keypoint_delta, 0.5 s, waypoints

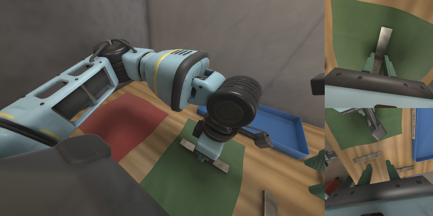R 253 199 50, 0 100 0, 61 0 79, 40. L 124 329 147, 0 100 1, -59 1 -81, 25. Base. Camera 347, 0 69 73, 100 0 0

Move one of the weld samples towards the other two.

R500500499 L500504500492501489510500513 B500500500
